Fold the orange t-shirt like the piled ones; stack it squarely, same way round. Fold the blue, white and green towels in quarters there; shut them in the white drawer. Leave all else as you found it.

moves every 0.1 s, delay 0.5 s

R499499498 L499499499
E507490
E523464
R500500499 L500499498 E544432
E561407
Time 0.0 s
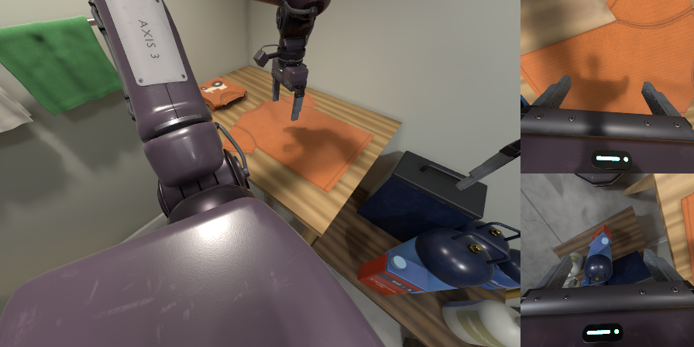C551 R586558276500600500458500591110e547481199 L518576376500600500458500591110e458497330 E566551

E566400
E556414
E536445
hold
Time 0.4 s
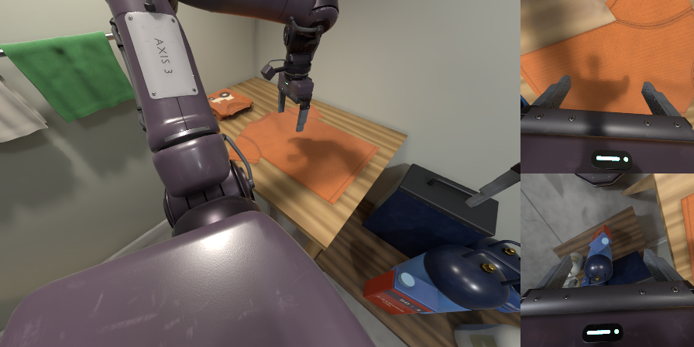C547 R589559270500600500463500593110e545482196 L526578374500600500463500593110e463498331 E569546

hold
hold
hold
hold
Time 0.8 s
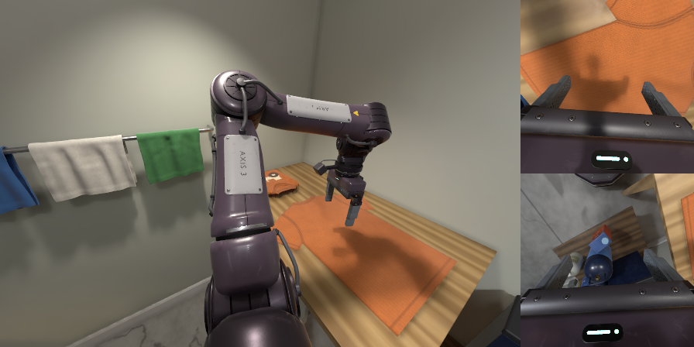C524 R596568243500600500489500599110e534491182 L563586359500600500489500599110e491507334 E584523

hold
E498500
E486501
E462502
E432504
E402505
E376507
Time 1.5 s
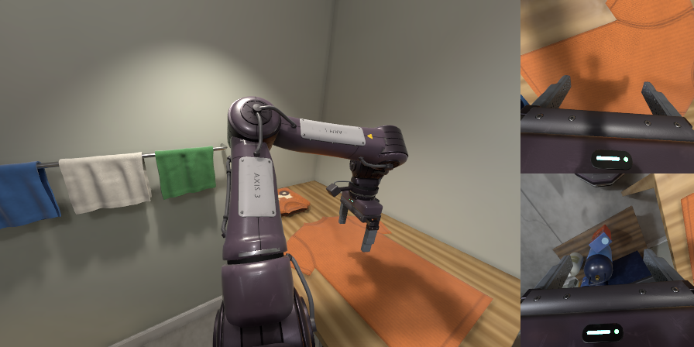C520 R597569239500600500493500600110e532492181 L568588356500600500493500600110e495508334 E586520

E357508
E346509
E344509
E351509
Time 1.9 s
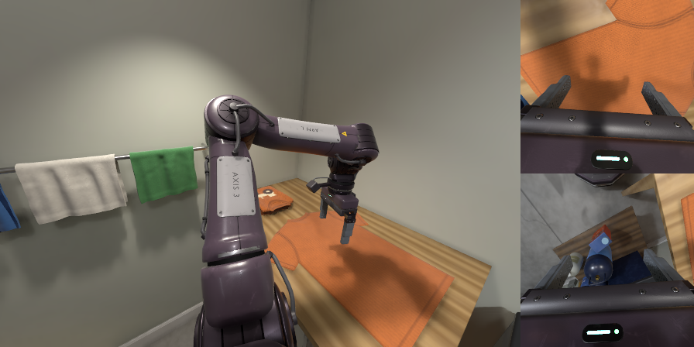C521 R594569252500600500479500598110e538492186 L549587364500600500479500598110e480508333 E578520

E367508
E391506
E421505
E454503
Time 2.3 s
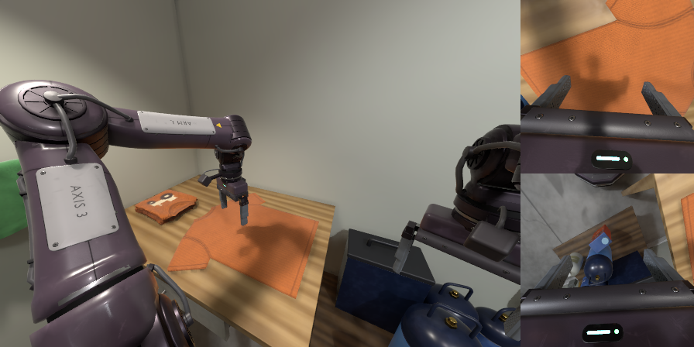C523 R564569300500600500428500569110e555491214 L465587368500600500428500569110e425507304 E544522

hold
hold
hold
hold
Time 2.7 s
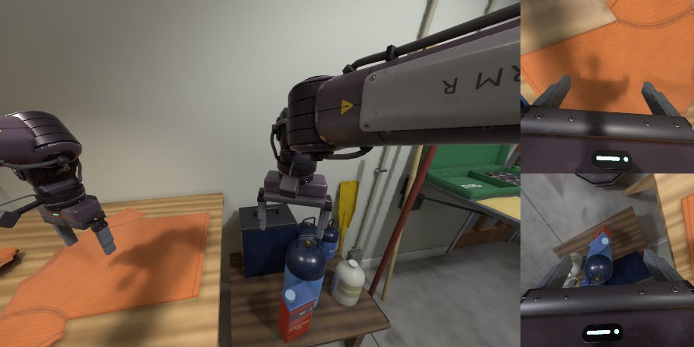C525 R506568325500600500401500511110e551490251 L386586317500600500401500511110e394506242 E506525

hold
hold
E498500
E486500
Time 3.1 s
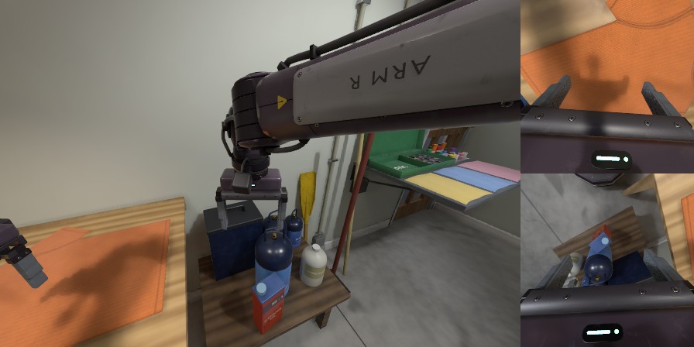C525 R495567325500600500400500500110e549490257 L376586304500600500400500500110e393506230 E500525

E461500
E430500
E399500
E374500
E356500
E348500
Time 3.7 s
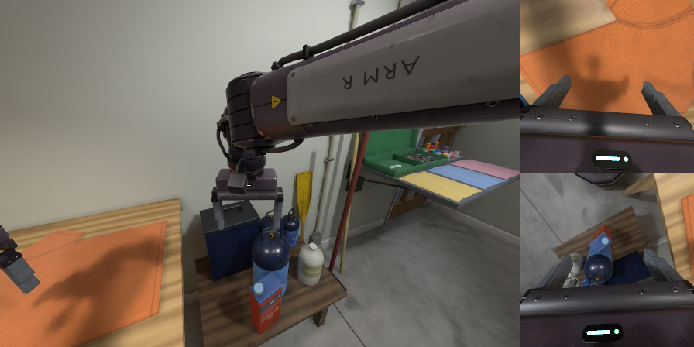C525 R492567325500600500400500496110e548490258 L374586300500600500400500496110e393506226 E498525

E349500
E360500
E381500
E409500
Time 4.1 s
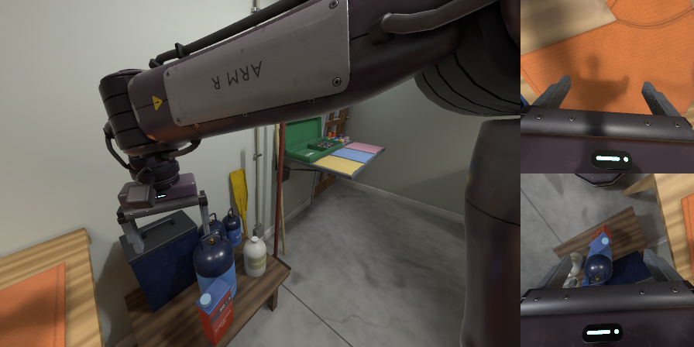C525 R451568311500600500412500453110e530490276 L355586238500600500412500453110e404506180 E472525

E443500
hold
hold
hold
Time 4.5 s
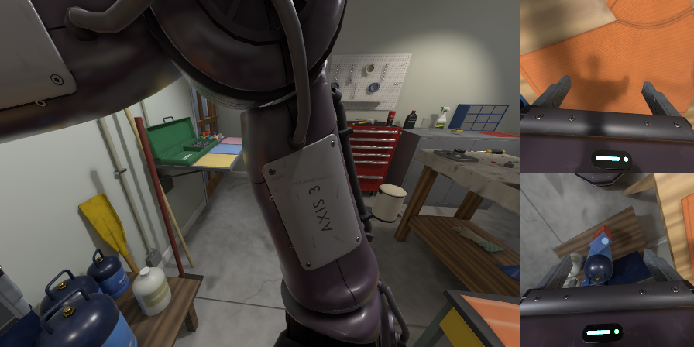C525 R408568259500600500464500407110e491490283 L383586140500600500464500407110e458506129 E431525

hold
hold
hold
hold
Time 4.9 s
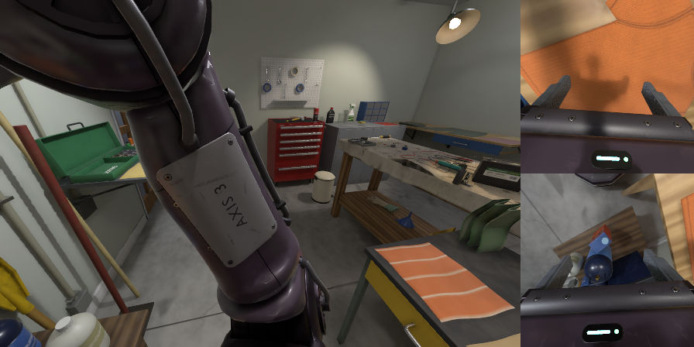C525 R403568240500600500482500402110e480490281 L402586120500600500482500402110e478506123 E420525

E509504
E529514
E557528
E587542
E615556
E637566
E651574
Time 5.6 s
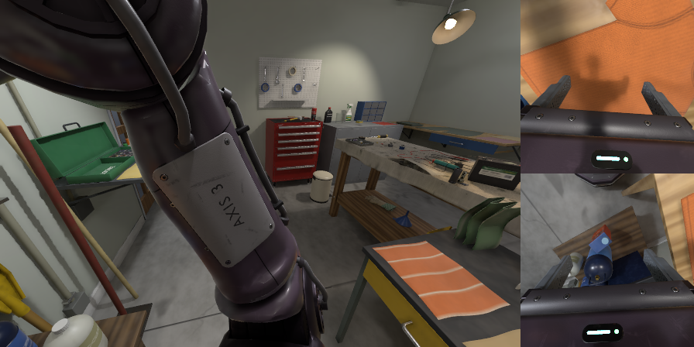C525 R403568240500600500482500402110e480490281 L402586120500600500482500402110e478506123 E421525

E658577
E655576
E645570
E627561
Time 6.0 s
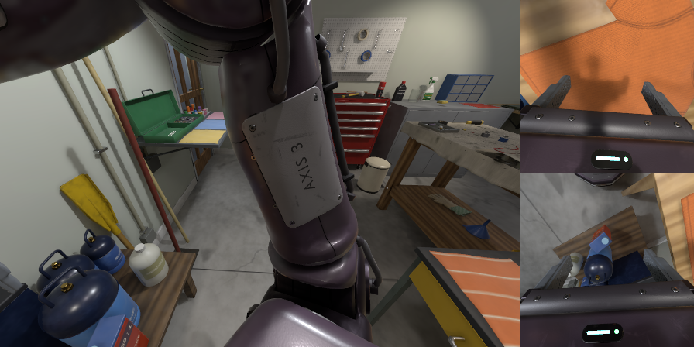C534 R413564272500600500451500413110e498487285 L372582158500600500451500413110e445502136 E439534

E602549
E571535
hold
hold
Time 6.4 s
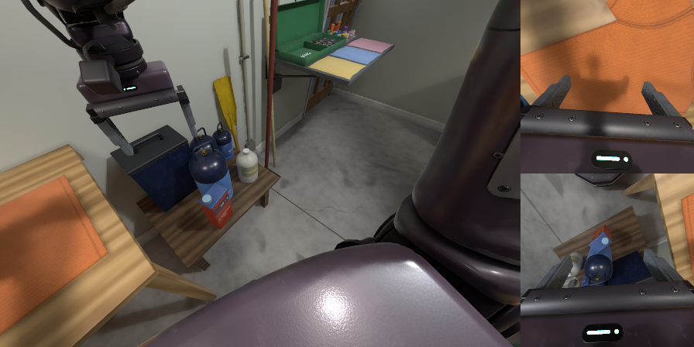C554 R459557321500600500407500463110e534480277 L357575258500600500407500463110e399496195 E478553

hold
hold
hold
hold
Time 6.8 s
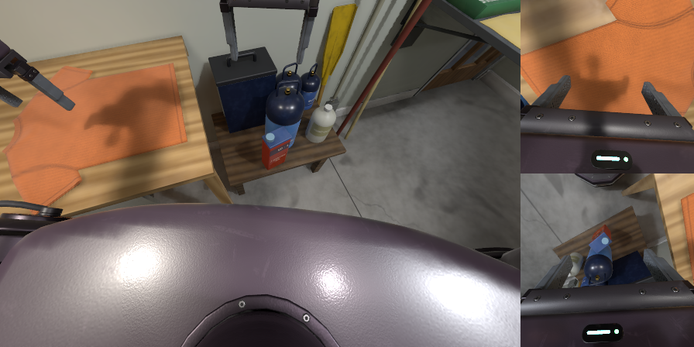C567 R506554333500600500401500511110e551476259 L386572326500600500401500511110e394492251 E507567

hold
R501499498
R501496498 L501496499
R501492499e499493502 L501492499e500493502
R501488499e499488503 L501487498e499487502
R501485498e499484503 L501484498e499484502
R501481498e499482502 L501480498e500482502
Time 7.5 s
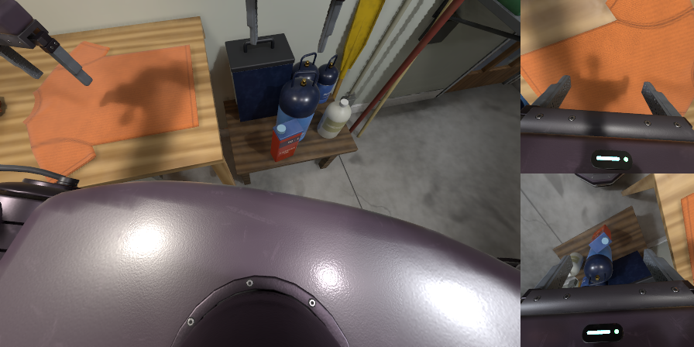C569 R512553333500600500401500517110e553476257 L391571333500600500401500517110e395492257 E510569

R501476499e498480501 L500476499e501479502
R501473499e497480500 L500473499e503477502
R501476499e498481501 L501476499e502479503
R501480499e499482503 L501479499e500481503
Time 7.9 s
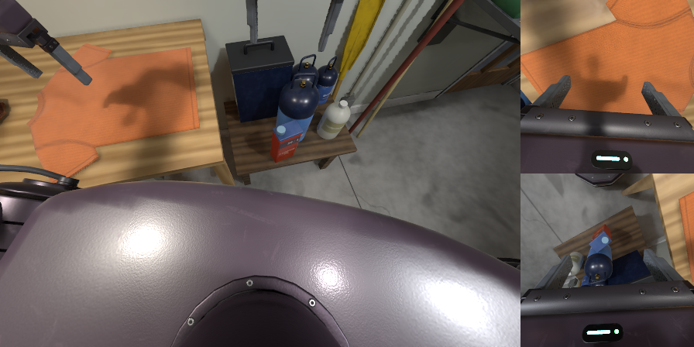C569 R512553333500600500401500517110e553476257 L391571333500600500401500517110e395492257 E510569

R500481499e499481503 L501480499e500481502
R500480499e499481502 L501479499e500480502
R501479498e498481501 L501479498e501480502
R501479498e499481502 L501480498e500480502
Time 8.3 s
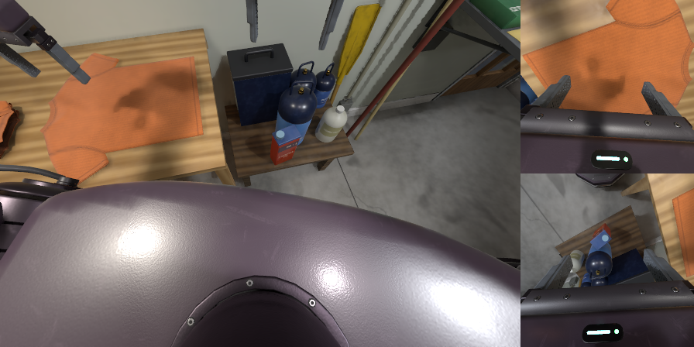C569 R512551333500600500401500517110e553476256 L391570333500600500401500517110e395491257 E510569

R501479498e499481502 L501479498e500480503
R501480499e499481502 L501479499e500481503
R501481499e498481502 L501480499e500481503
R501480499e498481502 L500479499e500480502
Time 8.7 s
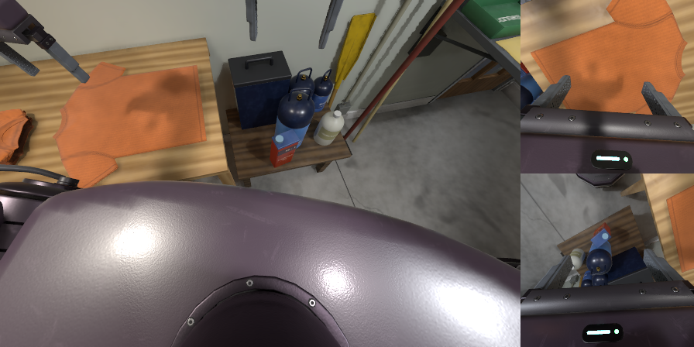C569 R512551333500600500401500517110e553476256 L391569333500600500401500517110e395491257 E510569

R501480498e499481503 L500479498e500480502
R501479498e499481502 L501479498e500480502
R501480498e499481502 L502480498e500480503
R501479499e498481502 L501479499e500480503
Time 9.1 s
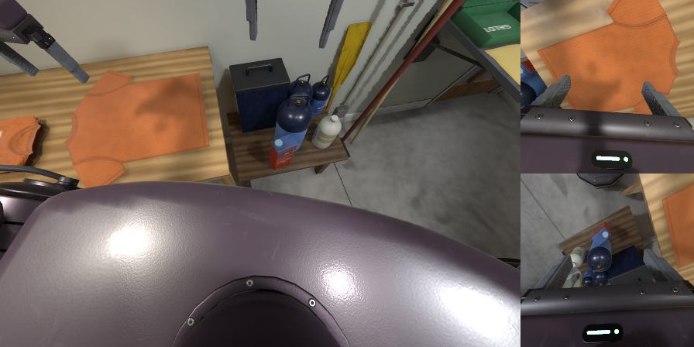C569 R512551333500600500401500517110e552474256 L391569333500600500401500517110e395490257 E510569

R501479499e498481502 L501478499e500480503
R501479499e499481502 L501479499e500480503
R501480498e499481503 L501480498e500480503
R501481498e499481503 L501480498e500480502
